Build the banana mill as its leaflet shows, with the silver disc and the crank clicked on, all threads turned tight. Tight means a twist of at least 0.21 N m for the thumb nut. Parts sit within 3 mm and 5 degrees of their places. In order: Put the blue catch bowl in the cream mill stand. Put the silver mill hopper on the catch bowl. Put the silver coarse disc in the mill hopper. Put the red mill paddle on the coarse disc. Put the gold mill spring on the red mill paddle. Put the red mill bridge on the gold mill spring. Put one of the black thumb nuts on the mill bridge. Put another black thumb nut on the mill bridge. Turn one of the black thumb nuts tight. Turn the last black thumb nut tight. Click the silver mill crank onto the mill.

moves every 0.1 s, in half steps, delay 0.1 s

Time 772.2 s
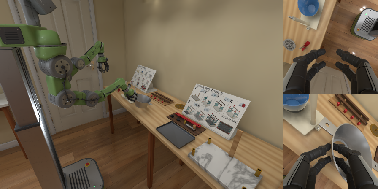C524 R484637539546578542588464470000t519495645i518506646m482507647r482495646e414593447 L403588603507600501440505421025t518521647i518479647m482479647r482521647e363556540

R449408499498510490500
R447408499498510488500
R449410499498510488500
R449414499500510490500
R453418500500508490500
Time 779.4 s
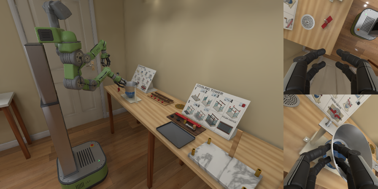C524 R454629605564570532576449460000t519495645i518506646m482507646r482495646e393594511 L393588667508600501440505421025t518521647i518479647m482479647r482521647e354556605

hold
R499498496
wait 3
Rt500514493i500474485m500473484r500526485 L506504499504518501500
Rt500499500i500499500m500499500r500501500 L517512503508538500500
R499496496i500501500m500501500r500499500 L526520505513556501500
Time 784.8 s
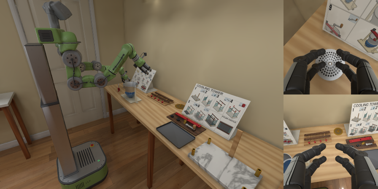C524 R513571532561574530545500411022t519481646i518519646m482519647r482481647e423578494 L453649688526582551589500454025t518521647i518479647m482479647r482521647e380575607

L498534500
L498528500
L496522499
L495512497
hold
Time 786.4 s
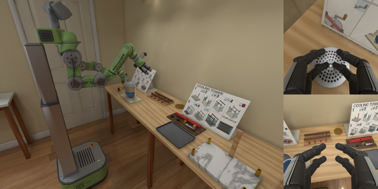C524 R513571532561574530545499411022t519481646i518519646m482519647r482481647e423578494 L453658688526582551589500454025t518521647i518479647m482489644r482511644e382577608

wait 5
L497494497
hold
hold
hold
Rt500498500i500501500m500501500r500499500 L499472496
L500446492500502500500
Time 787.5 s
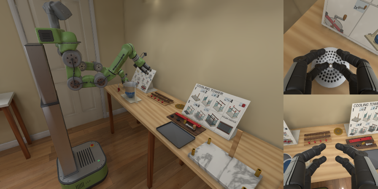C524 R513571532561574530545499411022t519481646i518519646m482519647r482481647e423578494 L453657688526582551589500454025t518521647i518479647m482489644r482511644e382577608

L509430474500506500500
L518426451500510500500
L530426430500516500500
L536432419500520502500
L539436416500522502500
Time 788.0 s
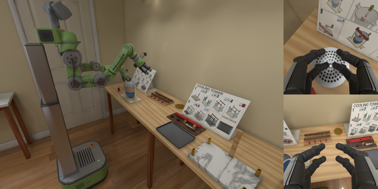C524 R513571532561574530545499411025t519479646i518520646m482520647r482480647e423578494 L457640679530582549585500448025t518521647i518479647m482489644r482511644e378575601

L539436416500522500500
L539436416498520500500
L537436416498520500500
L537434416500522500500
L539436414500522500500
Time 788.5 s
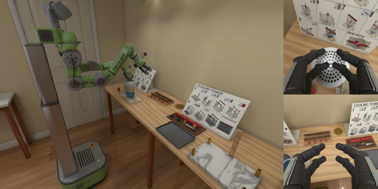C524 R513571532561574530545499411025t519479646i518520646m482520647r482480647e423578494 L468623657539582543574501432025t518521647i518479647m482489644r482511644e377571590

L537438413500522500500
L534442409498522500500
L522454403498522500500
L511468397500520500500
L494488393500520500500
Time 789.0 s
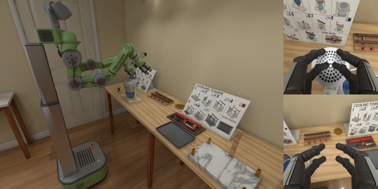C524 R514571531561574530545500411025t519479646i518520646m482520647r482480647e423578494 L478608632546582534558501419025t518521647i518479647m482489644r482511644e377566582

L483500393498520498500
L476518397498518500500
L474530407500514500500
L481552439500510500500
L490568471
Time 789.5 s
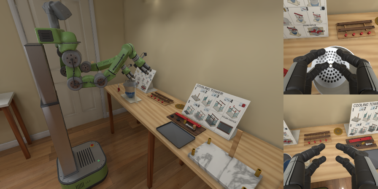C524 R513571531561574530545500411025t519479646i518520646m482520647r482480647e423578494 L474610604552581527544501410025t518521647i518479647m482489644r482511644e367571572

L496568493498502500500
L498558498
L496538501
L496520499
hold
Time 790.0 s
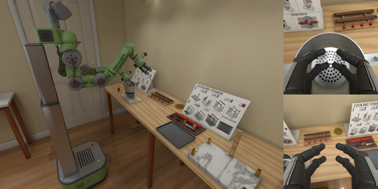C524 R514571532561574530545500411025t519479646i518520646m482520647r482480647e423578494 L474626600552582525542501409025t518521647i518479647m482489644r482511644e365578570

L496500499
hold
hold
hold
hold
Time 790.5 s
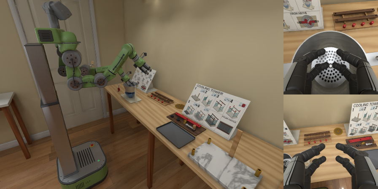C524 R513571531561574530545500411025t519479646i518520646m482520647r482480647e423578494 L474627600552582525542501409025t518521647i518479647m482489644r482511644e365578570

L496498501
R494496499
L498498500
R496498501 L498498500
hold
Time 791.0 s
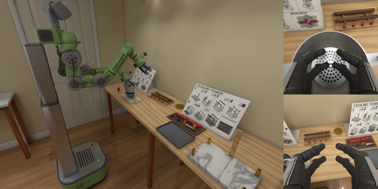C524 R513570531561574530545500411025t519479646i518520646m482520647r482480647e423578494 L474627600552582525542501409025t518521647i518479647m482489644r482511644e365578570

hold
L498500500
L498504500
Re502498502 L500508500498500500500e507512503
L500508502
L500508502
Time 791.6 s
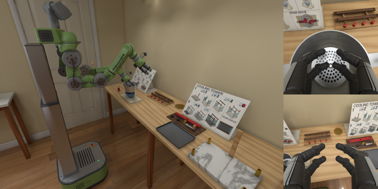C524 R513571531561574530545500411025t519479646i518520646m482520647r482480647e423578494 L474629600552582524542500409025t518521647i518479647m482489644r482511644e365579570

L500506500
L498508498
L496508499
L496508501
L496510501
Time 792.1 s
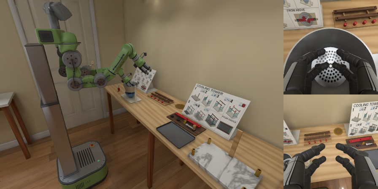C524 R513571531561574530545500411025t519479646i518520646m482520647r482480647e423578494 L474632601552582524542500409025t518521647i518479647m482489644r482511644e366581571

L498506500
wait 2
Lm500513494r500487494
Lm500504498r500496498
L496498501m500499500r500501500
L496496501t500502500i500498500m500499500r500501500
Lt500503500i500497500m500498500r500501500
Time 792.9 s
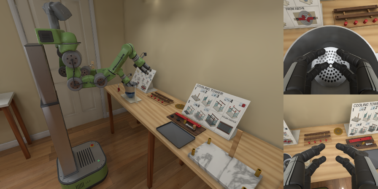C524 R513571531561574530545500411025t519479646i518520646m482520647r482480647e423578494 L474633601552582524542500409025t518521647i518479647m482488644r482513644e366581571

L498492498t500504500i500496500m500498500r500502500
L498470498m500498500r500502500
L498448500t500501500
L497428503m500495501r500505501
L491416506500498500500m500493502r500506502
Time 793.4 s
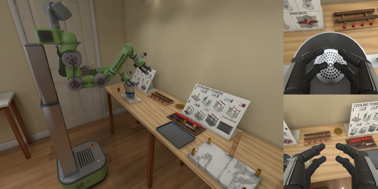C524 R513571531561574530545500411025t519479646i518520646m482520647r482480647e423578494 L474625601552582524542500409033t518525647i518475647m482485644r482515644e366579571

L469422527500492500500m500493502r500507502
L447436550498488502500m500495502
L434452567498484502500i500501500m500497501r500504501
L429466578500482500500m500498501
L432484586500480500500
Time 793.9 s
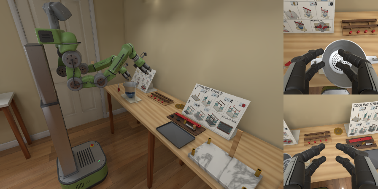C524 R513571531561574530545500411025t519479646i518520646m482520647r482480647e423578494 L463608612549582528551499414033t518525647i518476647m482477646r482523646e361575572

L437498591500478502500m500499500
L442510594500476502500m500499500
L444520594500476502500
L443530590500478502500
L442540584500480502500
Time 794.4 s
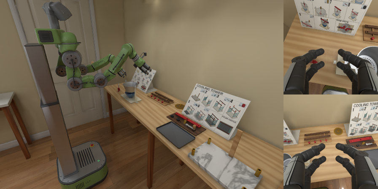C524 R513571532561574530545500411025t519479646i518520646m482520647r482480647e423578494 L447610638542583537567499426033t518525647i518476647m482476647r482524647e356578577

L440552576502480500500
L441560570502480500500
L449566558500484502500
L460570543500488502500
L478562523502492500500
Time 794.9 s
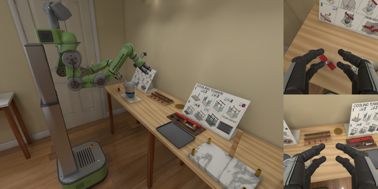C524 R513570532561573530545500411025t519479646i518520646m482520647r482480647e423578494 L432626657534583543578500438032t518525647i518476647m482476647r482524647e352584580

L491548508
L498526498
hold
hold
hold
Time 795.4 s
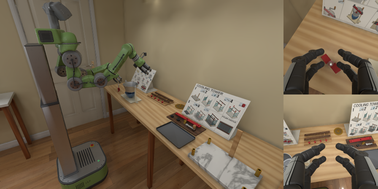C524 R513570532561574530545500411025t519479646i518520646m482520647r482480647e423578494 L430635659534583545580500440032t518525647i518476647m482476647r482524647e350588580

hold
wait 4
Re494492499 L500518498t500499500i500502500m500501500r500499500e502494502
L500538498t500493498i500511497m500511497r500489497
L500544498t500498500i500503500m500503500r500498500
L498542498t500495499i500508498m500508498r500493498
